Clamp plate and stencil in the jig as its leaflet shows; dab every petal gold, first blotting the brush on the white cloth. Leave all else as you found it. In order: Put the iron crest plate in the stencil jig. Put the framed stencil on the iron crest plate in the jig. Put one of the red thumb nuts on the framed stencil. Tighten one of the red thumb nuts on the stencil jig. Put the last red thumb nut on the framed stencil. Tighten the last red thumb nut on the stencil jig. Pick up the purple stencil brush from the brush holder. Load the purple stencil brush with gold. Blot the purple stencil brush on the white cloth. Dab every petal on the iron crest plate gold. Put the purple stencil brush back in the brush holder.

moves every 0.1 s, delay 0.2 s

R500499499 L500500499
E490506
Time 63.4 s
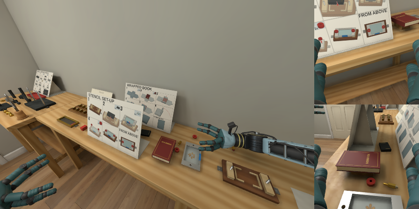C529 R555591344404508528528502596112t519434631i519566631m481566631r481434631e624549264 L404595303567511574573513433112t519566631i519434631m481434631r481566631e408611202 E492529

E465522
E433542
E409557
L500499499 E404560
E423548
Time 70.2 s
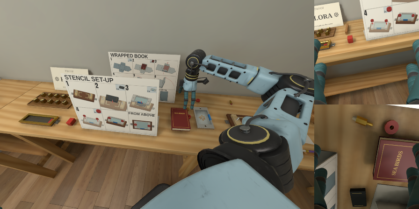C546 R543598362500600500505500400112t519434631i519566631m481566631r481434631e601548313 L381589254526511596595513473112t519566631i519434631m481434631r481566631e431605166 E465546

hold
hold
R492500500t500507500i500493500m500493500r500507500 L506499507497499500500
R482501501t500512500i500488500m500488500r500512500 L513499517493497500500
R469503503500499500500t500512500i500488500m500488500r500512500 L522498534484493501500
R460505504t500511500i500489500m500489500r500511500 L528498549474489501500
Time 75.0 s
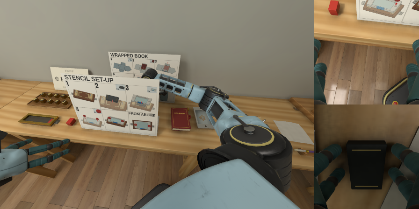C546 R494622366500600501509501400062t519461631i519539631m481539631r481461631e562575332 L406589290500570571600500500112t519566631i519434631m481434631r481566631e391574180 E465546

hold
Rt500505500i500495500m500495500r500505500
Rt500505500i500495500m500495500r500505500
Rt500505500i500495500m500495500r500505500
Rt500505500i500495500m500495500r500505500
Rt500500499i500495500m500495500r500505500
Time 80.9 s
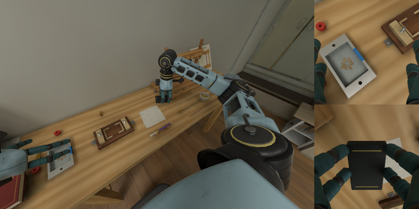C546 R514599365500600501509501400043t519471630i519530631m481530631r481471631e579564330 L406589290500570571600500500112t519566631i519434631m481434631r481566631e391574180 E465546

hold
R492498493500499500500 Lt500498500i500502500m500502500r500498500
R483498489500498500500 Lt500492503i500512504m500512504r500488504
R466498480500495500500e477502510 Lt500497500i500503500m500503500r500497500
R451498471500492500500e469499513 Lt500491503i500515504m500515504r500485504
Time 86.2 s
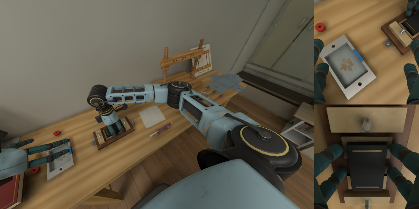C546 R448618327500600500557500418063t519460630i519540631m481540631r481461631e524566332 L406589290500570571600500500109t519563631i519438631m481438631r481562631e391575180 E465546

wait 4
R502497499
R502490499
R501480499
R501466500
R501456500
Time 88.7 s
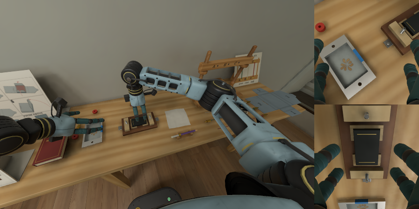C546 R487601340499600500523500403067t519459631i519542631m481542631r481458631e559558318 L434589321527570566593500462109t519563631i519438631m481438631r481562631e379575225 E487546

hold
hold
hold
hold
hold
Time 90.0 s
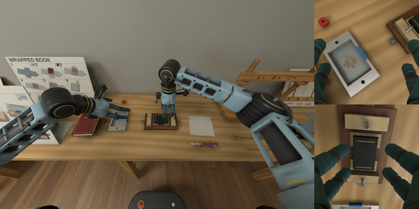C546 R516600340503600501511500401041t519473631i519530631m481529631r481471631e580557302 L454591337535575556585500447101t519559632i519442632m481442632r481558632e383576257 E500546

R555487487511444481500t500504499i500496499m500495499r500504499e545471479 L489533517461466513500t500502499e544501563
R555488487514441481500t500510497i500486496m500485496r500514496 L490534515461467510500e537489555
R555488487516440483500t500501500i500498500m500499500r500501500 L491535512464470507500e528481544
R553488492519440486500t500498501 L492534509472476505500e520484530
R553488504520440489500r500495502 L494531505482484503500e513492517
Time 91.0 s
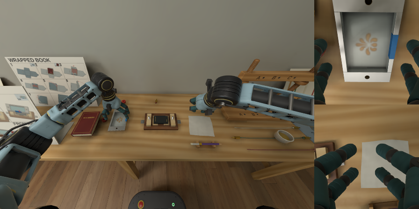C546 R555591339501585553600502496023t519480631i519520631m481520631r481480631e621547270 L446615345500600500600500504100t519558631i519442631m481442631r481558631e402577285 E500546

R539488469513472504500
R524491474509482503500
R513494484505490502500
hold
hold
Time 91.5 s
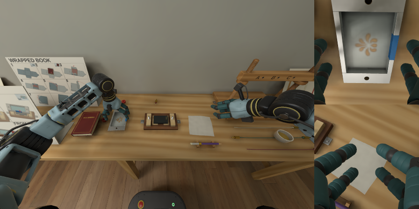C546 R573587331469572562589499546024t519480631i519520631m481520631r481480631e629551232 L446616346500600500600500505100t519558631i519442631m481442631r481558631e401577286 E500546

hold
hold
hold
hold
L499500499
R498499499 L498500500
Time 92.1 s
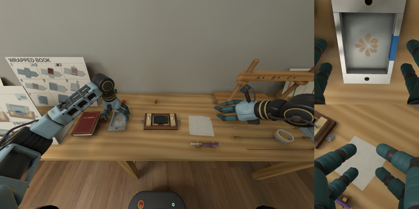C546 R575586329466571562587499549024t519480631i519520631m481520631r481480631e629551227 L446616345500600500600500504100t519558631i519442631m481442631r481558631e401577285 E500546

hold
hold
L499500499
R499500499
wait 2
L500506499
L500513499
L500519499
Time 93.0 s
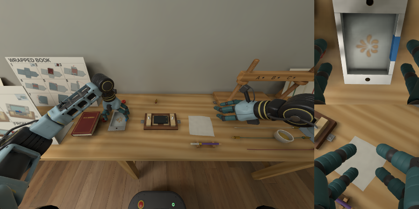C546 R574586329465571562587500549024t519480631i519520631m481520631r481480631e629551228 L446616346500600500600500504100t519558631i519442631m481442631r481558631e401577285 E500546

L500520498
L500515498
hold
hold
hold
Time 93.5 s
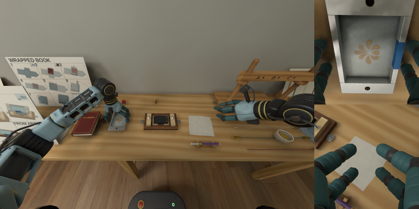C546 R574586329465571562587500549024t519480631i519520631m481520631r481480631e629551228 L446622345500600500600500505100t519558631i519442631m481442631r481558631e401579284 E500546

hold
Lt500495500i500504500m500504500r500496500
hold
Lt500495500i500504500m500504500r500496500
Lt500501500i500504500m500504500r500496500
Li500504500m500504500r500496500
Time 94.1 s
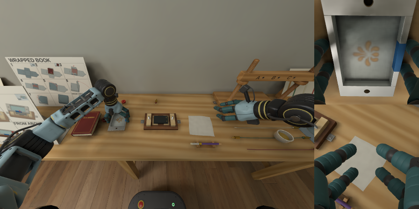C546 R574586329465571562587500549024t519480631i519520631m481520631r481480631e629551228 L446623345500600500600500504093t519554631i519445631m481445631r481555631e401579284 E500546

Lm500504500r500496500
Lt500493501i500507501m500507501r500492501
Lt500479501i500528500m500528500r500471500
Lt500467498i500546493m500546493r500452494
Lt500465497i500552490m500552490r500447490
L500498500i500552489m500552489
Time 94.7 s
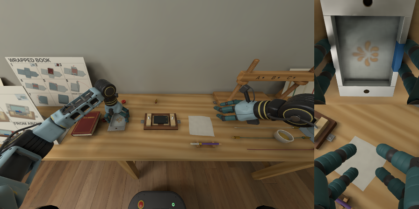C546 R574586329465571562587500549024t519480631i519520631m481520631r481480631e629551228 L446623345500600500600500505085t519551631i519449632m481449632r481551632e401579284 E500546

L500491500
L500481499
L500466499e498486506
L499456499e496476509
L499455499e495472509
L499462499e495472508
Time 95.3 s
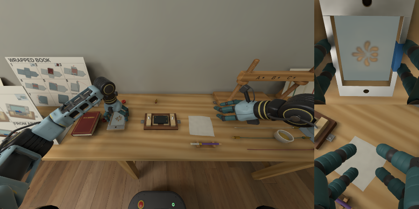C546 R574586329466571562587500549024t519480631i519520631m481520631r481480631e629551228 L446619345500600500600500504085t519550631i519449632m481449632r481550632e401578285 E500546

L500475499e496480505
L500486499
hold
hold
hold
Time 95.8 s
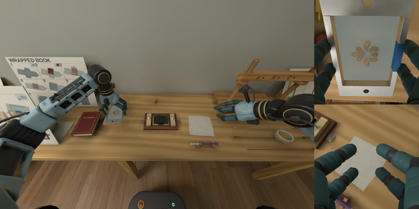C546 R574586329466571562587500549024t519480631i519520631m481520631r481480631e629551228 L446606345500600500600500504085t519550631i519449632m481449632r481550632e400569287 E500546

hold
L505494498500504499500e501493503
L513489498500510500500e504488507
L527486497500518500500e511486513
L539487496500526500500e517483518
L552490495500536500500e526488522
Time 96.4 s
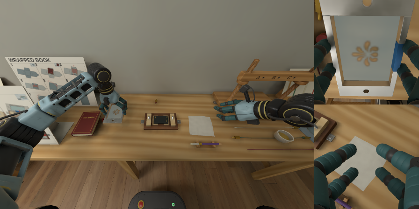C546 R574586329466571562587499549024t519480631i519520631m481520631r481480631e629551228 L447604345500600500600500501085t519550631i519449632m481449632r481550632e400567288 E500546

L559493495500544500500e532490524
L564495494500552500500e539493525
L566496494500556499500e543495524
L568496494500559499500e545493522
L568498494500560499500
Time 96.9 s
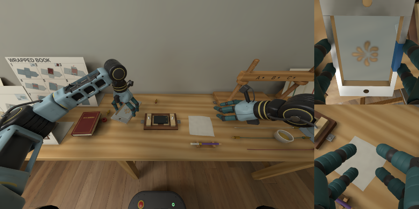C546 R574586329466571562587499549024t519480631i519520631m481520631r481480631e629551228 L465601344499600500590501457085t519550631i519449632m481449632r481550632e409563296 E500546

L569499494500558500500
L568502493500555500500
L564508493500548500500
L557514494500539499500
L541520496501526499500
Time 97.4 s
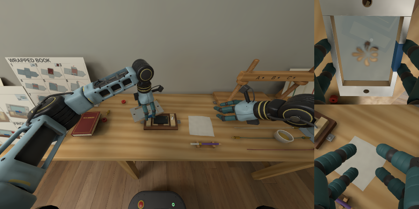C546 R574586329466571562587499549024t519480631i519520631m481520631r481480631e629551228 L491601342499600499535500406085t519550631i519449632m481450632r481550632e427560303 E500546

L525521497501515499500
L511517498
hold
hold
hold
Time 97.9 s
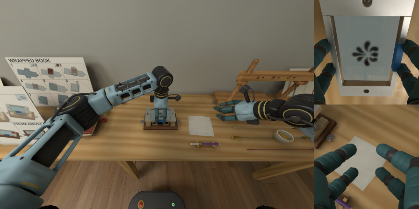C546 R574586329466571562587500549024t519480631i519520631m481520631r481480631e628551228 L507607341499600500500500400085t519550631i519449632m481450632r481550632e440562305 E500546

hold
hold
L499503500
L499507500
L499511500
L499514499
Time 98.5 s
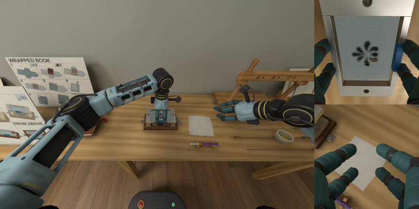C546 R574586329465571562587500549024t519480631i519520631m481520631r481480631e629551228 L507608341499600500499500400085t519550631i519449632m481450632r481550632e440563305 E500546

L499516499
L499517499
L499513499501500499500
hold
hold
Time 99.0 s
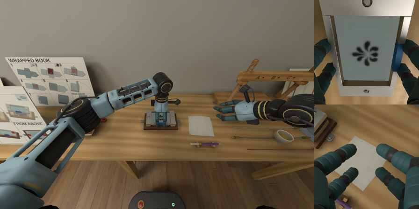C546 R574586329465571562587500549024t519480631i519520631m481520631r481480631e629551228 L507614341499600500499500400085t519550631i519449632m481450632r481550632e440565304 E500546

hold
L499500499500500500500
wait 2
Lt500474499i500541495m500541495r500461495
Lt500491501i500514501m500514501r500487501
Lt500501500i500499500m500499500r500501500
Lt500503500i500497500m500497500r500503500
Lt500505500i500495500m500495500r500505500
Lt500511500i500489500m500489500r500511500
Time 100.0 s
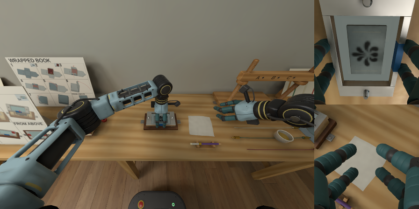C546 R574586329465571562587500549024t519480631i519520631m481520631r481480631e629551228 L507616341500600500499500400089t519552631i519447631m481448631r481552631e440566304 E500546

hold
Lt500506500i500494500m500494500r500506500
Lt500501500
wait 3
L499498499
L499491499
L499481499
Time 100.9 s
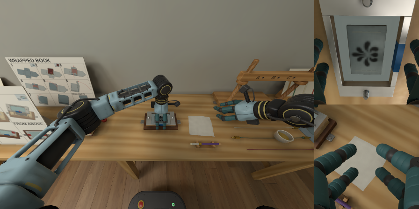C546 R574586329465571562587500549024t519480631i519520631m481520631r481480631e629551228 L507616341500600501499501400110t519563631i519437632m481437631r481563631e440566304 E500546

L499466499e502482504
L499456499
L499455499
L499463499
L499476499
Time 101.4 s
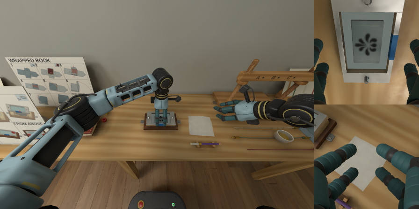C546 R574586329465571562587500549024t519480631i519520631m481520631r481480631e629551228 L507606341500600501499501400110t519563631i519437632m481437632r481563631e440562305 E500546

hold
L499494499
hold
hold
hold
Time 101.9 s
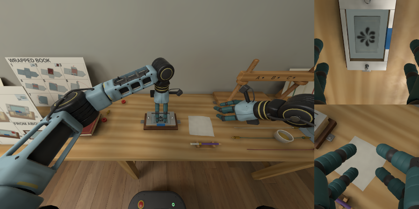C546 R574586329465571562587500549024t519480631i519520631m481520631r481480631e629551228 L507599341500600501499501400110t519563631i519437632m481437632r481563631e441558305 E500546

L491497499t500495500i500505500m500505500r500495500
L481495500t500489500i500511500m500511500r500489500
L463496500500499501500t500489500
L446499501500498502500t500489499i500510499m500510499r500490499e457501494
L431502501500498503500t500489499i500510499m500510499r500490499e445495490
L421505502499497504500t500489500i500510500m500510500r500490500e439492485
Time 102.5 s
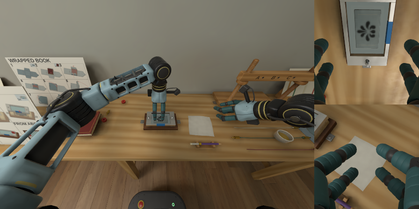C546 R574586329465571562587500549024t519480631i519520631m481520631r481480631e628551228 L503597341500600501499501400092t519553632i519445632m481445632r481555632e437558305 E500546

L416507501499496504500t500487500i500511500m500511500r500488500
L414508502499496504500t500487500i500512500m500512500r500488500
L413509501499495505500t500490500i500511500m500511500r500489500
L413510502499496505500t500495500i500511500m500511500r500490500
L413512501499496505500t500497500i500505500m500505500r500495500
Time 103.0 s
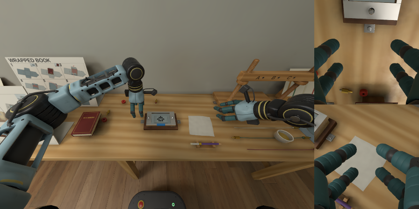C546 R574586329465571562587500549024t519480631i519520631m481520631r481480631e629551228 L475599343496600501503501400060t519536631i519460631m481460631r481540631e415557300 E500546

L415517501499496505500t500499500i500501500m500501500r500499500e459500469
L425526501499496505500t500493499i500508498m500508498r500492498
L438533501t500499500i500501500m500501500r500499500
L458535500t500495499i500510498m500510498r500490498
L476531499t500503501i500499501m500499501r500501501
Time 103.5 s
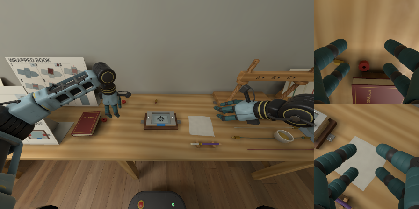C546 R574586329465571562587500549024t519480631i519520631m481520631r481480631e629551228 L444605344490600500509500400044t519529631i519469631m481469631r481531631e397558288 E500546

L489521499
Li500496501m500496501r500504501
hold
hold
hold
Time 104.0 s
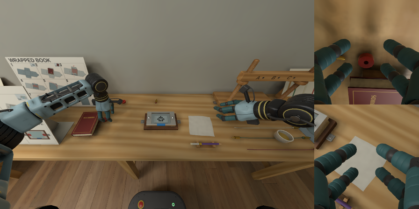C546 R574586329465571562587500549024t519480631i519520631m481520631r481480631e629551228 L433615344488599499510500400042t519529631i519471631m481471631r481528631e393560284 E500546

L500500499
L500501499
L500504499
L499508500500499501500
L498511500
L496512499
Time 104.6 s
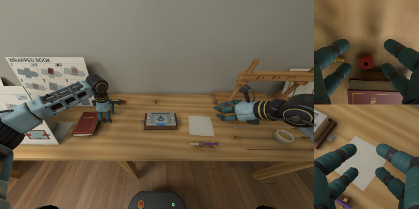C546 R574586329466571562587500549024t519480631i519520631m481520631r481480631e629551228 L433616344488599499510500400043t519529632i519470631m481470631r481529631e393561284 E500546

L494511499
L492510498
L492509498
L493508498
L495505499
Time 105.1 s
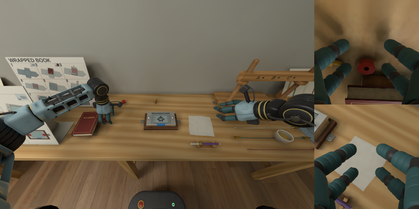C546 R574586329465571562587500549024t519480631i519520631m481520631r481480631e629551228 L431621344487599499511500401043t519530632i519470631m481470631r481529631e393562283 E500546

hold
hold
hold
L497502499500501500500
L496503499
R499499499 Lt500500499
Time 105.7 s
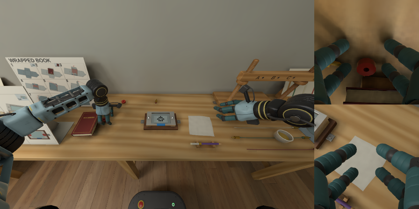C546 R574586329465571562587500549024t519480631i519520631m481520631r481480631e629551228 L430622344488599499511500401043t519530631i519470631m481470631r481529631e392563283 E500546

hold
hold
hold
Lt500495500i500506500m500506500r500494500
Lt500489501i500512500m500512500r500488500
Lt500489501
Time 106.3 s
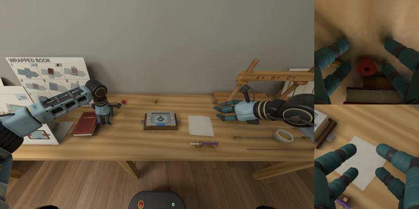C546 R574586329465571562587500549024t519480631i519520631m481520631r481480631e629551228 L430622344488599499510501400043t519530630i519471631m481470631r481529631e392563282 E500546

Lt500496500i500507500m500506500r500494500
Lt500494500i500505500m500501500r500499500
Lt500495498i500505498m500508497r500492497
Lt500490497i500512496m500516495r500484495
Lt500488495i500518492m500521491r500478491
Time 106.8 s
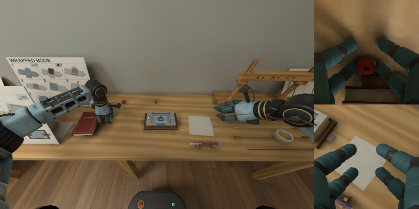C546 R574586330465571562587500549024t519480631i519520631m481520631r481480631e629551228 L429622344488599499510500400025t519522631i519481631m481479632r481521632e392563283 E500546

L500501499i500514494r500479492
L503498499t500495498m500520492
L506494500t500499500i500501500m500519493r500480492
L510490500t500501501i500499501m500517494r500482493
L511486500t500507504i500486506m500501500r500498500
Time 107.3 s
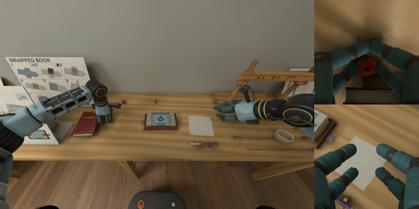C546 R574586329465571562587500549024t519480631i519520631m481520631r481480631e629551228 L430622344488599499510500401000t519510627i519496625m481481631r481520631e392563282 E500546

L509482500t500507504m500502500r500497500
L505479500
L502476499m500504500r500495500
L501481499i500498501m500505500r500495499
L500488499r500494499
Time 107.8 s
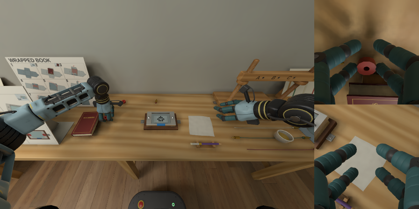C546 R574586329465571562587500549024t519480631i519520631m481520631r481480631e629551228 L433618344487599499510500401016t519516631i519484630m481479632r481521632e393562284 E500546

Lm500506499
Lm500507498r500494498
Lr500493498
L500497499m500508497
L500489499500498500500m500508497
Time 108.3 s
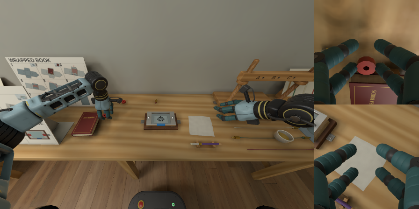C546 R574586329466571562587500549024t519480631i519520631m481520631r481480631e629551228 L433613344488599499510500401019t519517631i519482631m481480632r481520632e393560284 E500546

L505479499500496500500m500508497r500492497
L518467499500492500500m500509497
L536461499500487500500r500491497
L557465499500482500500m500510497r500491497e531486529
L574475499500477500500r500490497e544485536
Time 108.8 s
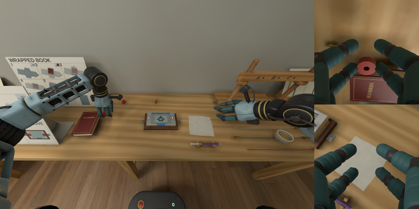C546 R574586329466571562587499549024t519480631i519520631m481520631r481480631e629551228 L436607344488599498515500401019t519517631i519482631m481480632r481520632e394559285 E500546

L585486499501474500500e553484538
L589493499501473500500m500511496e559484536
L590498498501473500500r500489496e564490532
L589502498501474500500e569494528
L584509498501477500500m500512496r500488496e568501521
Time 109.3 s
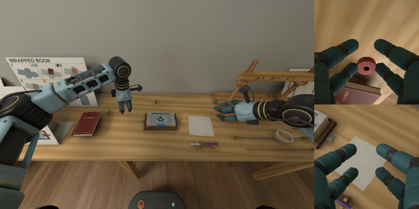C546 R574587329466571562587500549024t519480631i519520631m481520631r481480631e629551228 L464599344488599495544500410019t519517631i519482631m481480632r481520632e409554297 E500546

L574516498501482499500e562505515
L553522498501488499500r500488496
L531524498m500513496r500487496
L514519499
hold
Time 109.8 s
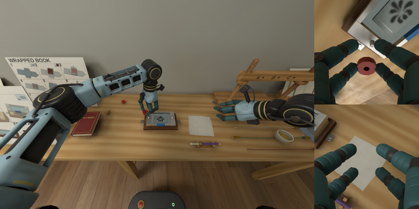C546 R574586329466571562587500549024t519480631i519520631m481520631r481480631e628551227 L492603344489599492565501424019t519517631i519482631m481480631r481520631e433553305 E500546

Lm500514495r500486495
hold
Lr500485495
Lm500515495
hold
Lr500484495
